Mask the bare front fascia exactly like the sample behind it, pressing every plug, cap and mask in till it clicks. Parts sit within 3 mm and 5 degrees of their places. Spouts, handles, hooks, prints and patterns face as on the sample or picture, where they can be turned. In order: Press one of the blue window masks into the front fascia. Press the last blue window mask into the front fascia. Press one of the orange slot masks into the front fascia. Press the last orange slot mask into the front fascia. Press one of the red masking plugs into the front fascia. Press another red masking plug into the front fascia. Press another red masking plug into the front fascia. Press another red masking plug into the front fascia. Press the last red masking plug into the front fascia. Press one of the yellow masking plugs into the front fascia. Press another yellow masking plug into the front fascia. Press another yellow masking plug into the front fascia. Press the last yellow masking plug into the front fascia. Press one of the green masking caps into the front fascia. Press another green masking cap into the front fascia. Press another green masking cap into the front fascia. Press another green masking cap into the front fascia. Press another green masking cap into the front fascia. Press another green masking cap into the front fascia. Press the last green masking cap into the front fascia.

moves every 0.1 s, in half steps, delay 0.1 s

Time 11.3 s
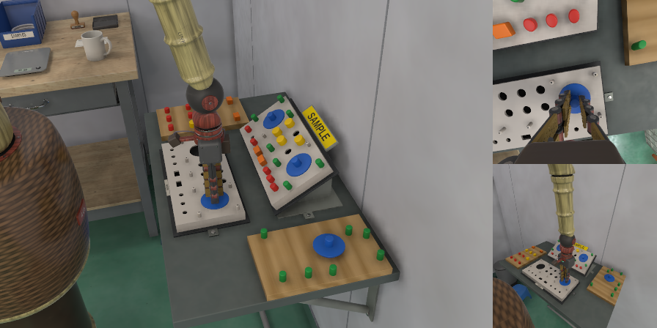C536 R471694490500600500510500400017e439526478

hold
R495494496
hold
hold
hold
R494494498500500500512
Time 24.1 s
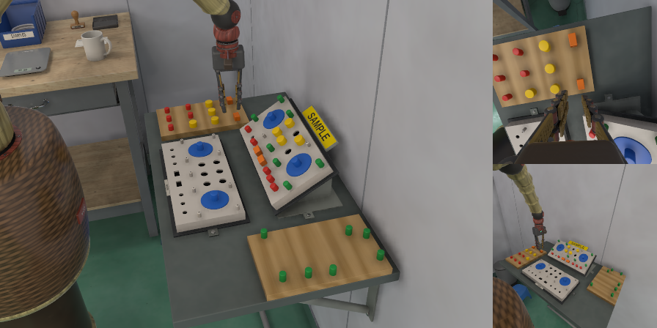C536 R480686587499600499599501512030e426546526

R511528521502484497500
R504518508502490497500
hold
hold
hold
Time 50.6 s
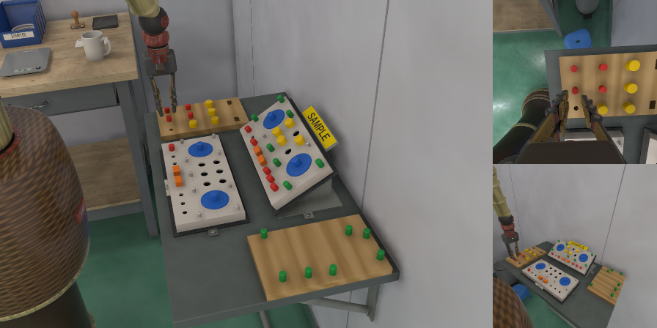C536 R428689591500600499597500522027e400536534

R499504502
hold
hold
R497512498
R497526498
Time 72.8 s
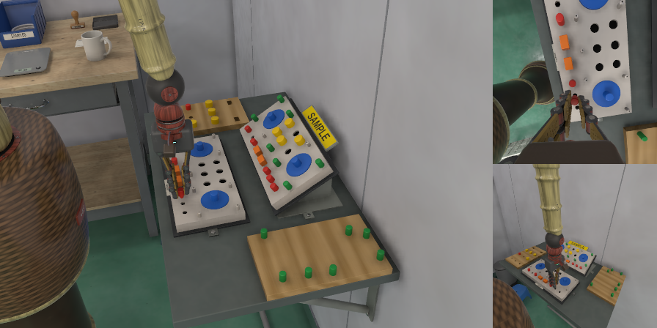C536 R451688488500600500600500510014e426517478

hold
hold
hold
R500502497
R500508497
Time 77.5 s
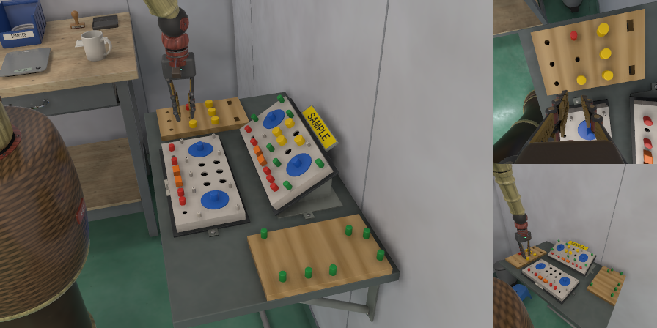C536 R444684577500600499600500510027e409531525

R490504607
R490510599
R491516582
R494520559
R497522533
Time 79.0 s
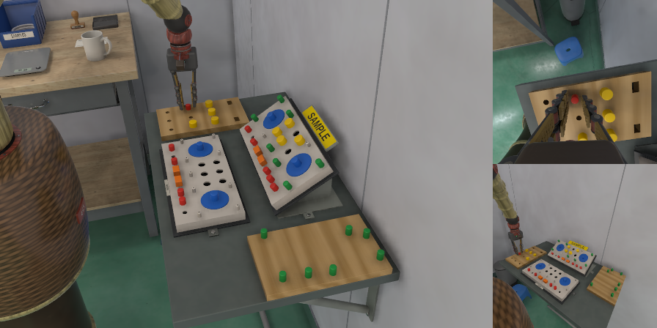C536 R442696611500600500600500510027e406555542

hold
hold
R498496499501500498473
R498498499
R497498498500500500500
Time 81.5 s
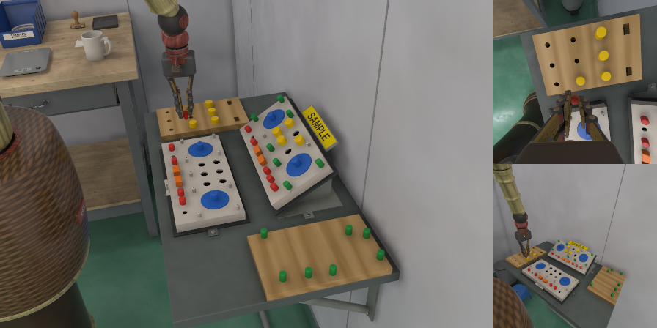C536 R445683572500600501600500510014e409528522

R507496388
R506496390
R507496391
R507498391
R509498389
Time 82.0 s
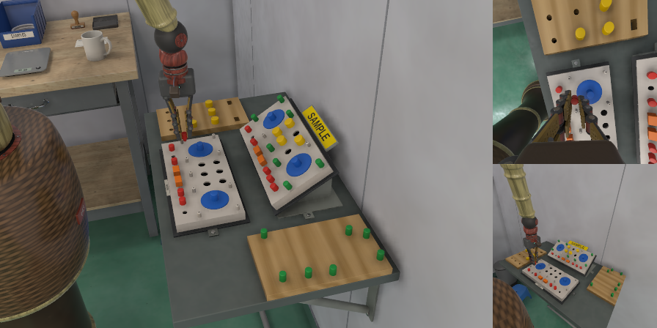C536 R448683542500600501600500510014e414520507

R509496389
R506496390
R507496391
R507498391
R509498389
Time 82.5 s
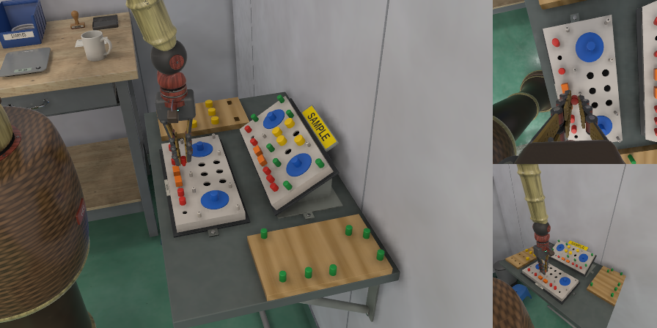C536 R450683513500600501600500510014e419516491

R509500389
R508504394
R506514408
R505520430
R504524457
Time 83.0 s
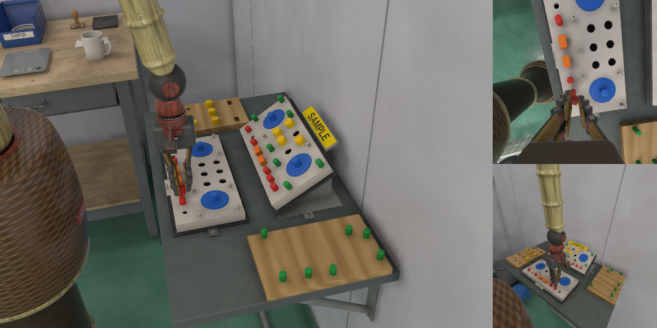C536 R452685485500600501600500510014e426515474

R501524480
R499514494
R498502499500500500500
hold
hold
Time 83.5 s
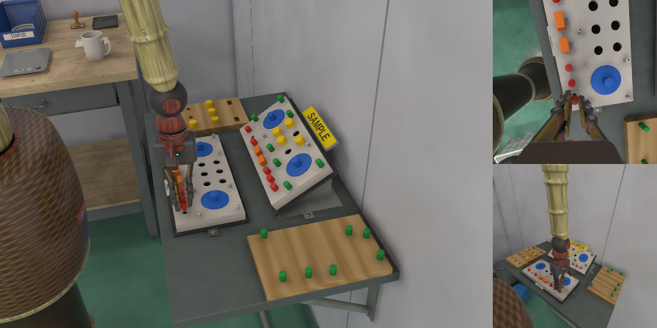C536 R453690479500600500600500510014e429519472

R500502497
R501508498
R501514498
R498516499
R497522498
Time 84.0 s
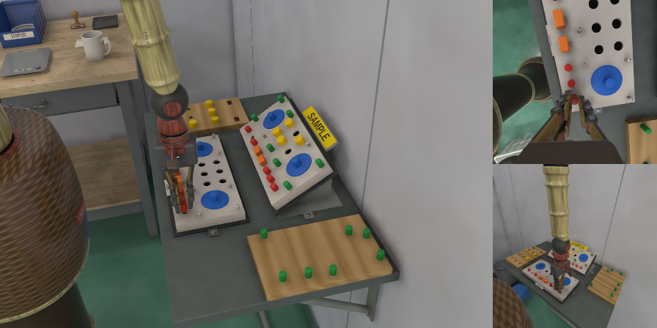C536 R453691479500600500600500510014e431521472

R497528498
R500524497
hold
R500506497
R500498497
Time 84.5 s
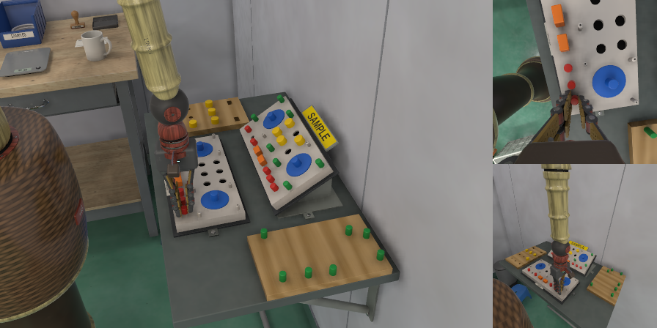C536 R453694479500600500600500510014e432523472

R500496497
hold
hold
R497496498
hold
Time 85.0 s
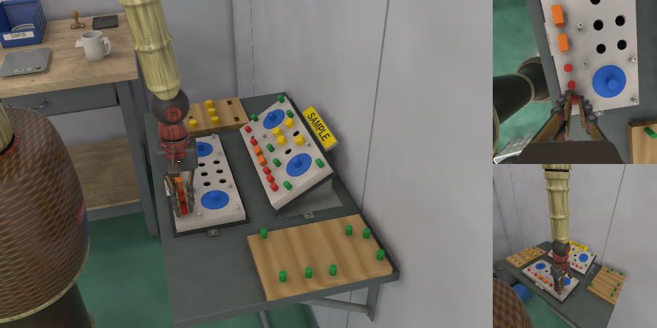C536 R453694479500600500600500510014e432523472

hold
hold
R497496498500500500510
R497496498500500500508
hold
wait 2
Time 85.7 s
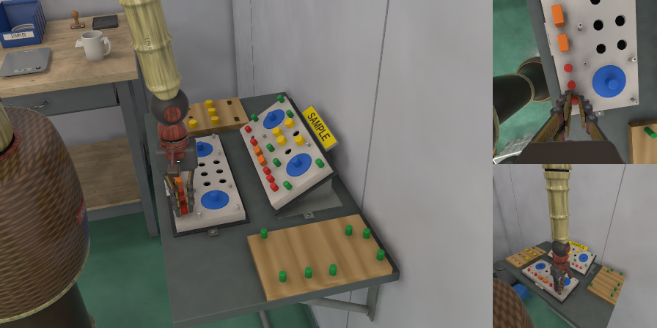C536 R453694479500600500600500510016e432523472

hold
R498490499
R501474498
R501462508501504498500
R498460529500514500500
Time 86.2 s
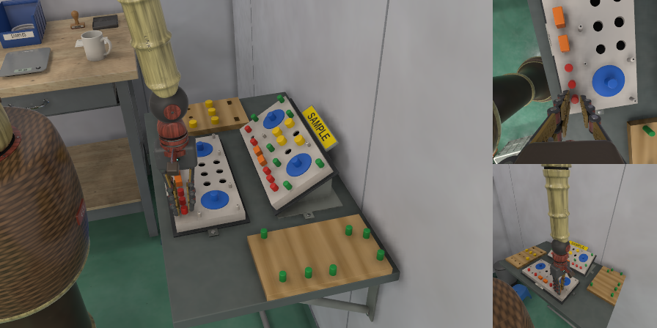C536 R453692479500600500600500510022e431521472

R495466555500524500513
R495476580500526500500
R494486595500526500500
R495492600500526500500
R495496600502526501500
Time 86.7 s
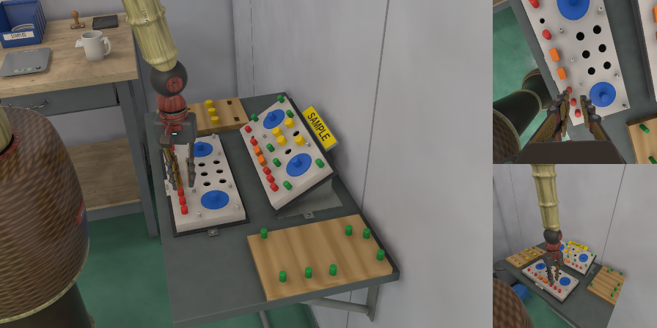C536 R452685493500600500600499493023e424516482

R492498601502526501500
R493496602503528500500
R493496602503528500500
R493496602503526500500
R493498602502526501500
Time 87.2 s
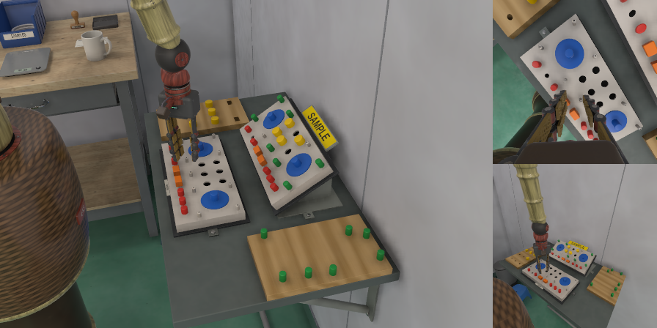C536 R451684524500600499594499466035e419519499

R493498602502526501500
R495498603503526500500
R493496602503526500500
R493496602501526498500
R493498602500526500500
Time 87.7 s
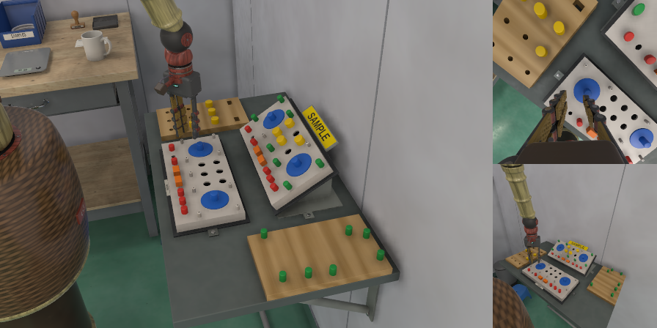C536 R450685552500600500583500444035e414525513

R495504600502526501500
R495510593503526500500
R495518577503526500500
R494520556503524500500
R495522532503520500500
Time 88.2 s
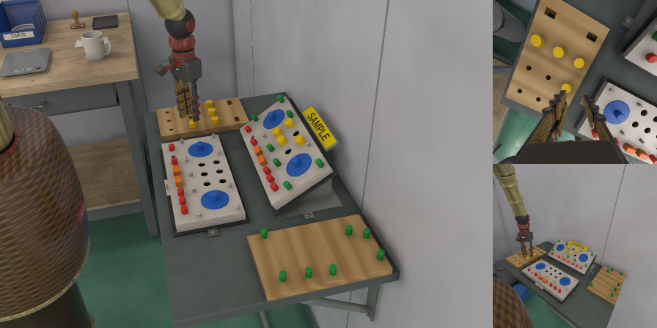C536 R449687579500600499566499425035e411535526

R499516514503512500500
R499508502501506498500
hold
hold
hold
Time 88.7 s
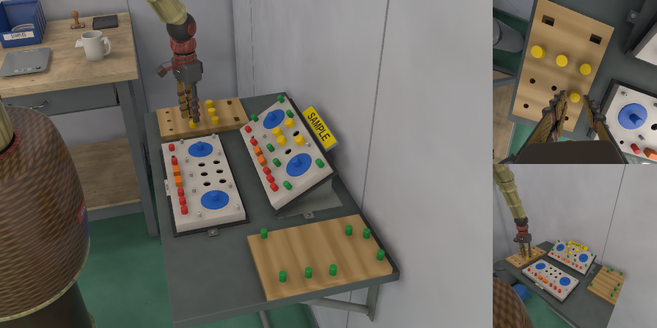C536 R448692584500600500558500419035e411540529

R498512499
R498526499
R498524496
R498510499
hold
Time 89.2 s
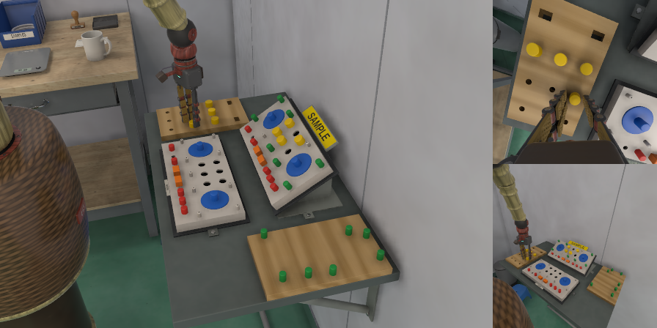C536 R448696584500600500558500419035e412543530

R497498498
hold
R500496497500500500465
R500496497
hold
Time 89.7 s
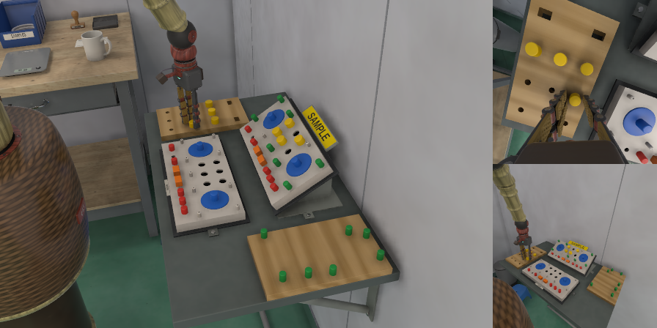C536 R448697584500600500558500419035e412544530

hold
hold
hold
hold
hold
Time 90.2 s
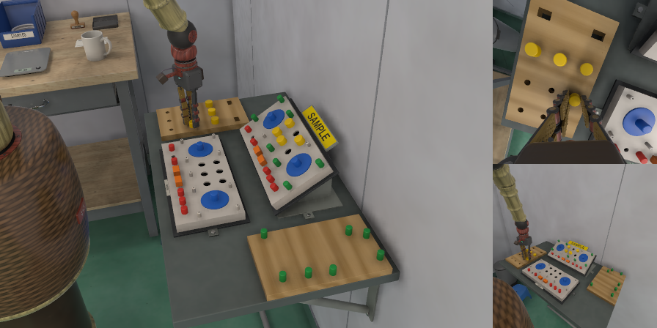C536 R448697583500600500558500419023e412544530

hold
hold
R498494499
R497480498
R498462493
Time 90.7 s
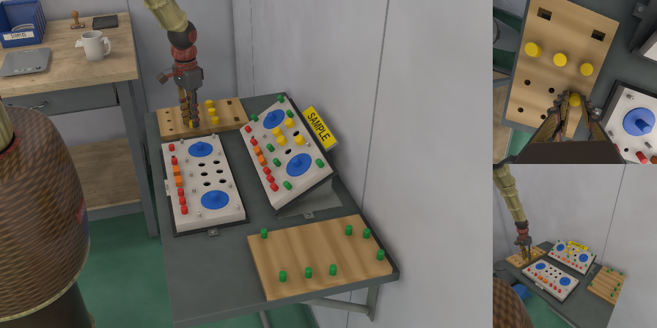C536 R448697584500600500558500419022e412544530

R502452478
R508450458
R512454433
R516462416
R519474402
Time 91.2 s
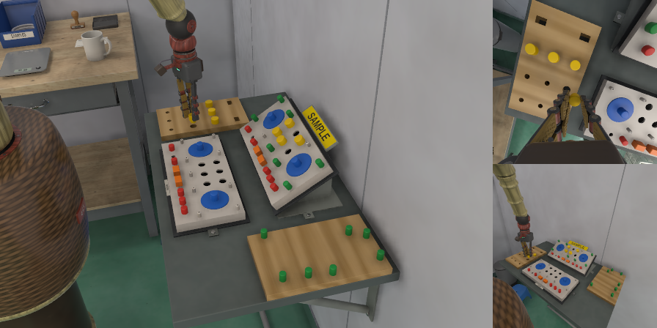C536 R450686575501600500558500419022e412532524

R520482401
R518490400
R518494400
R517498398
R520498398500500500500
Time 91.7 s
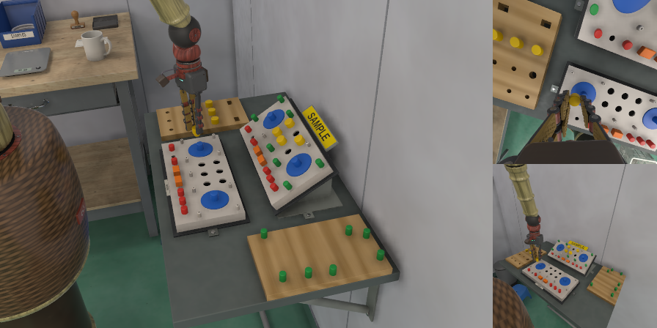C536 R456682549500600500558500419022e417523510

R520502398
R517508401
R515516417
R511522435
R505524458
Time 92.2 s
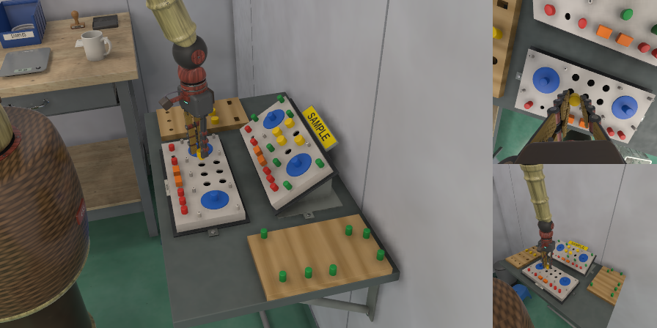C536 R461685523500600501558501419022e424521496

R502520478
R499510492
R498500496
hold
hold
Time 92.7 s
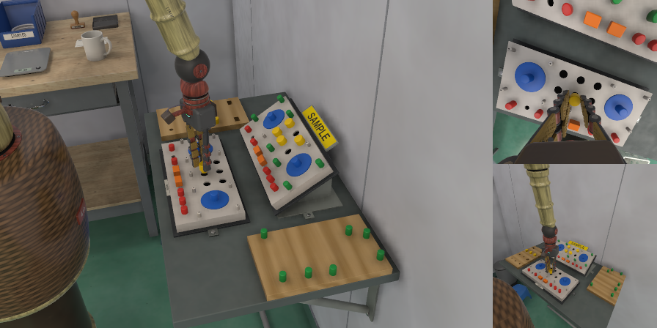C536 R462690517500600500558500419022e427524494

R500502497
R500508497
R498512499
R498516499
R497524498
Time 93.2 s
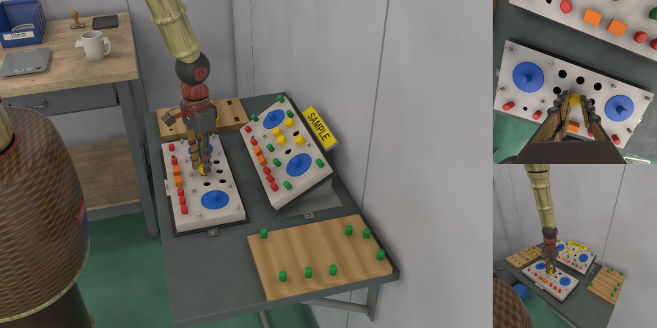C536 R462692517500600500558500419022e428526495

R500530497
R500528497
R500520497
R500508497
R500498497
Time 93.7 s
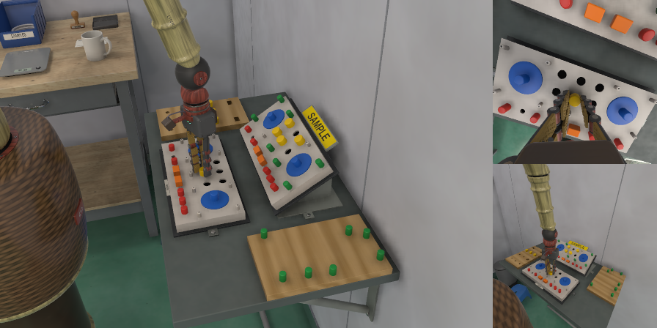C536 R462694517500600500558500419022e429529496

R500494497
hold
hold
R495494496
hold
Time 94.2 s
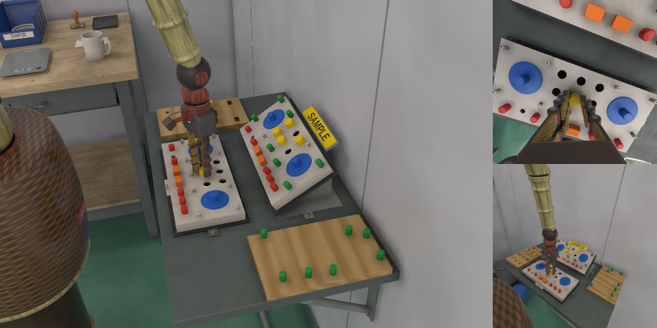C536 R462694517500600500558500419022e429528495

hold
hold
R497494498499500502511
hold
R495494496500500500500
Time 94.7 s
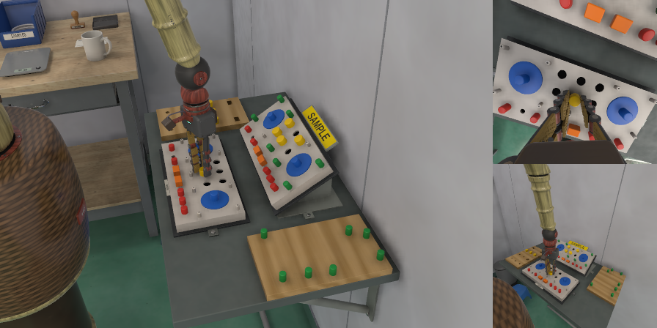C536 R462694517500600500558500419022e429528495

hold
hold
hold
R503492500
R503476500
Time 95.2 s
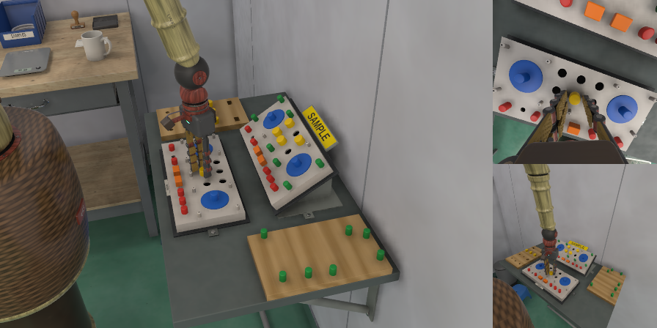C536 R462694517500600500558500419033e428527495

R503462510
R501460531
R499466556
R501476580
R504484595
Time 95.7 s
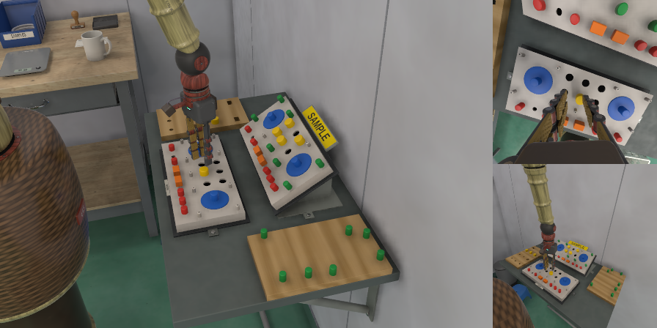C536 R462686524500600500558500419033e425523497

R503494599
R505496601
R501496598
R503494599
R502496601
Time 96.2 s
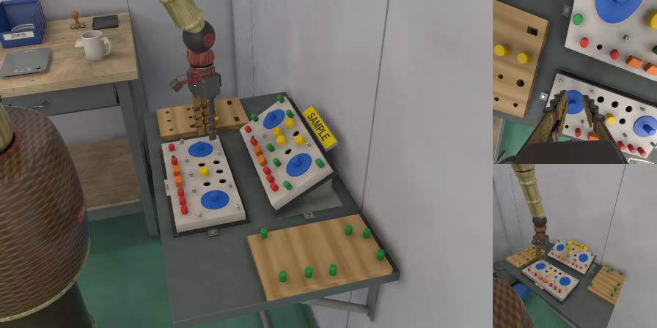C536 R464685551500600499558500419033e422528511

R502500601
R502504601
R502510594
R503516577
R501520554
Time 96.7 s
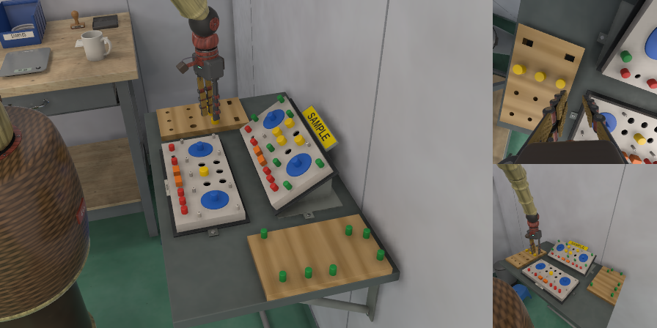C536 R465686576500600499558500419033e420539524

R501520531
R499516514
R498508503
hold
hold
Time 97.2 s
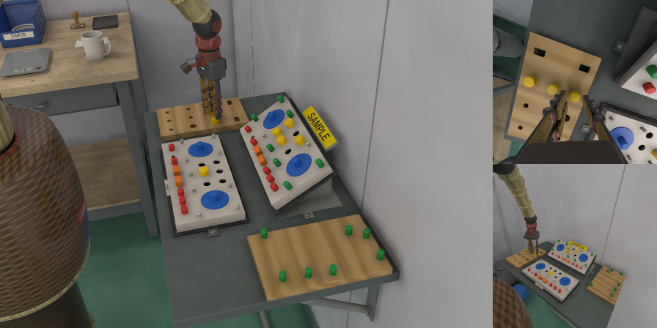C536 R465692588500600500558500419033e420547529

hold
R498510499
R498524499
R497524498
R498510499
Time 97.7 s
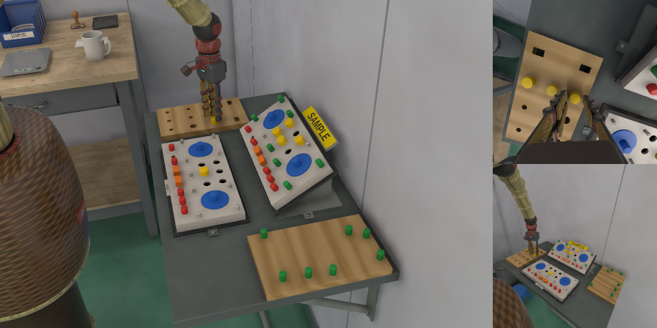C536 R465694588500600500558500419033e420550530

R498500496
hold
R498496496
R498496499500500500467
hold
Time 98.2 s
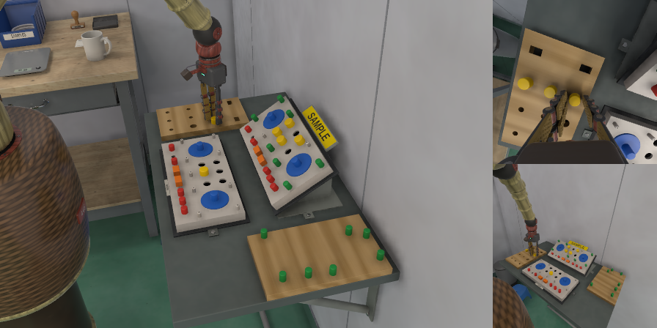C536 R465697588500600500558500419033e421551530

hold
R497496498
hold
hold
hold
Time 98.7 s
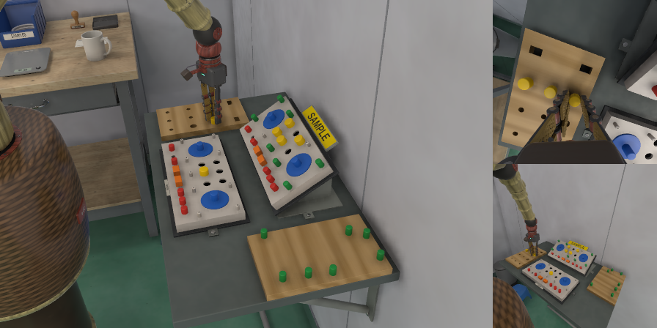C536 R465697588500600500558500419023e421551530

hold
R498494499
R498480496
R498462493500498500500
R499452476500492500500
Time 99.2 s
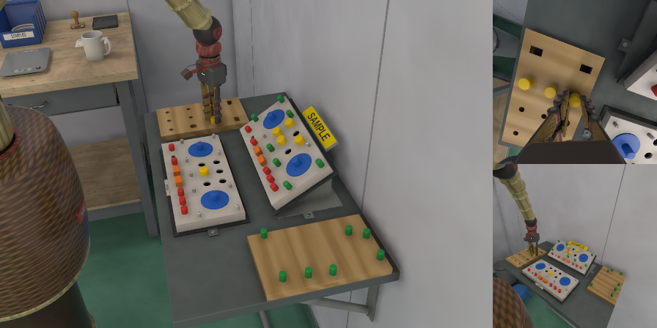C536 R465696588500600500558500419022e420550530

R500452454500486500500
R505458430500484500500
R507466411500484500500
R507476401500484500500
R507486398497484500500
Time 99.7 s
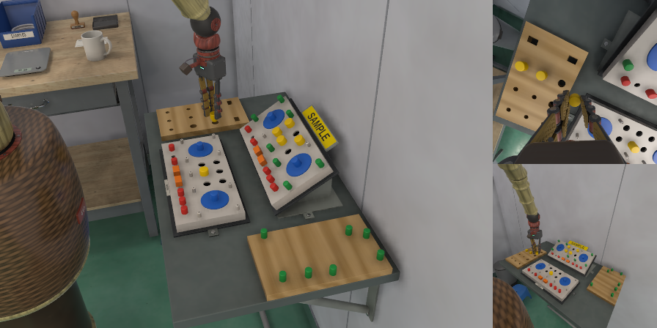C536 R466685574500600501567501426022e420536521

R505492397497484500500
R505496397497484500500
R506500395500484500500
R507504398500484500500
R506510413498484499500
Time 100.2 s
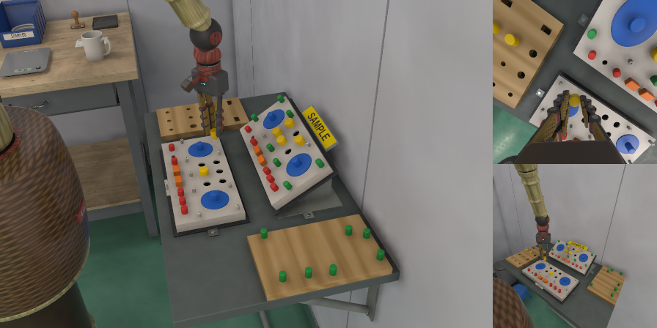C536 R469684549500600501577500436022e424527507

R502516433498484499500
R501520457498488499500
R499520479500492500500
R499512492
hold
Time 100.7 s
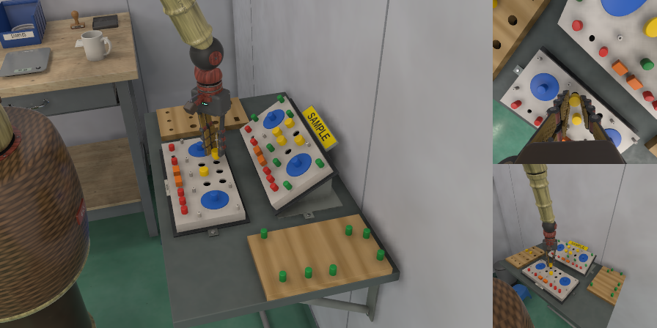C536 R470689531500600501585500447022e428528500

R497496498498500499500
hold
hold
R500500500
R500506500
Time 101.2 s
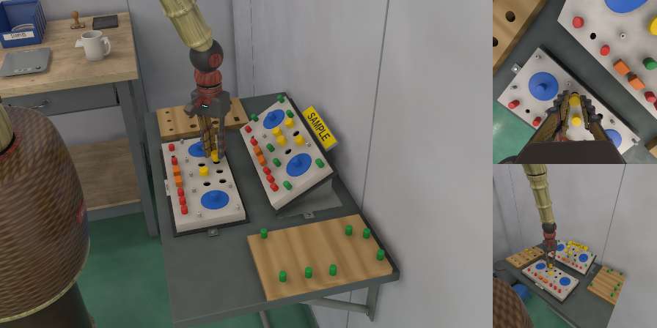C536 R470690530500600500585500447022e428529501

R498512499
R497516498
R497524498
R498532499
R498530499
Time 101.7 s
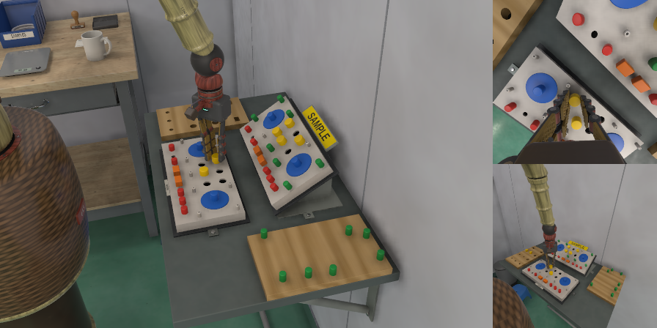C536 R470693531500600500585500447022e430531502

R498522499
R498508499
R498498499
R498494499
hold
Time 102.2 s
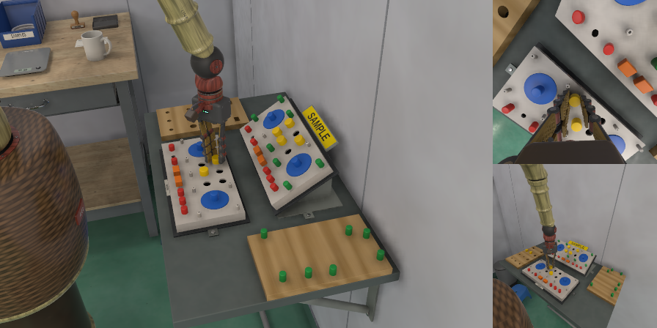C536 R470694531500600499585499447022e430533502

hold
R495494496
hold
R495494496500500500500
hold
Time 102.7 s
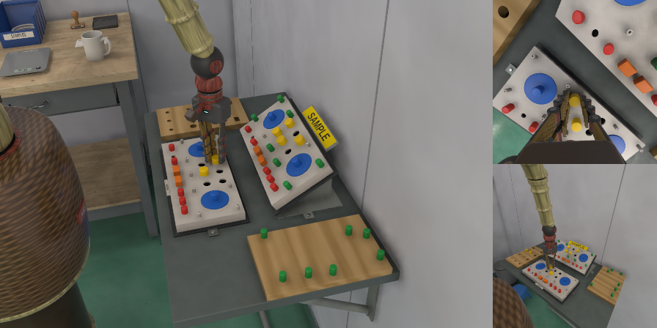C536 R470694531501600500585499447022e430532502

R495494496500500500510
hold
hold
hold
hold
hold
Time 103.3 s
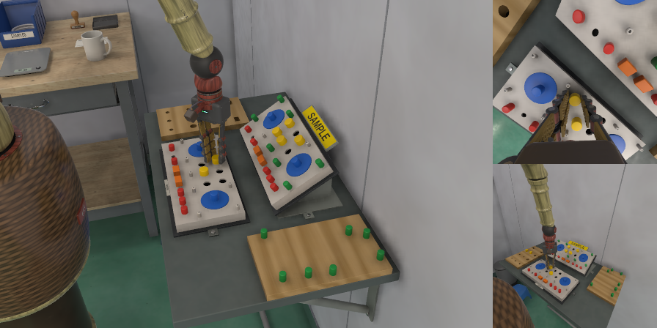C536 R469694530501600500585499447029e429532502

hold
hold
R501492498
R500474500502500501500
R498460509
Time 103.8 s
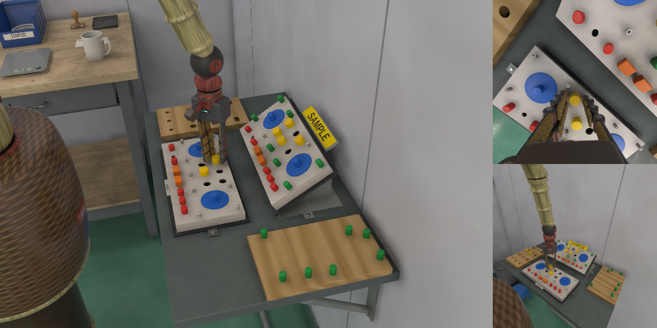C536 R470693531500600500585500447032e429531502

R498456529
R492464552500500500503
R489474578
R488484595
R488492603
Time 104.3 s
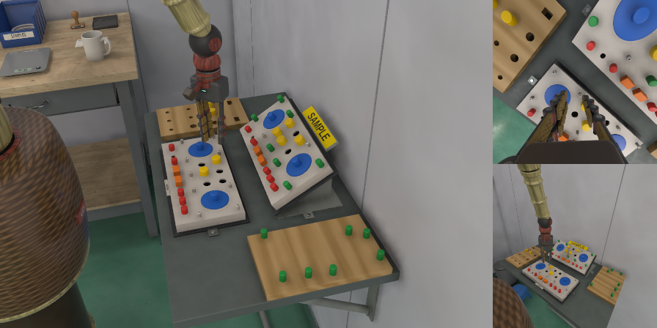C536 R468684544500600500585500447035e425527505

R486494601
R485496600
R486494601
R486496601
R486498601
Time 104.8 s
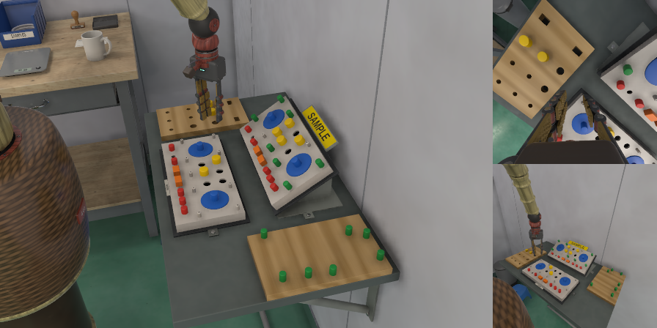C536 R465684573500600500585500447035e420534519

R486506601
R487514594
R489520575
R492522555
R495522532
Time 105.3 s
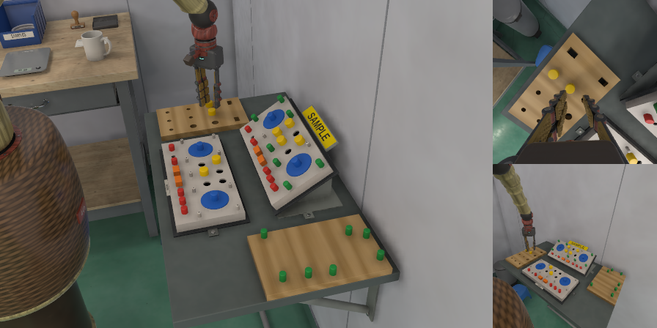C536 R462688598500600499585500447035e417547532

R496518512
R498506503
R498498499501500498500
hold
hold
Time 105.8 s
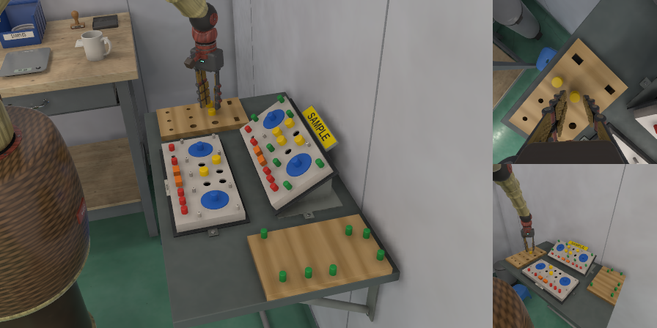C536 R462692601500600500585500447035e417553535

hold
R497510498
R497524498
R497524498
R500510500
